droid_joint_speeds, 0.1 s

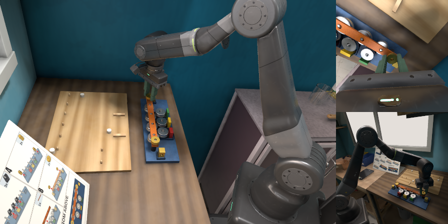R joints 12 45 73 0 62 101, 598 -179 924, 0 0 -100, 92 -38 0, 27. Torso joints 443. Base. Camera 335 555 1509, 18 -75 -64, -92 -36 17

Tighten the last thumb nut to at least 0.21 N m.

[0.00, 0.00, 0.00, 0.00, 0.00, 1.93, 1.00, 0.000, 0.000, 0.000, 0.00]
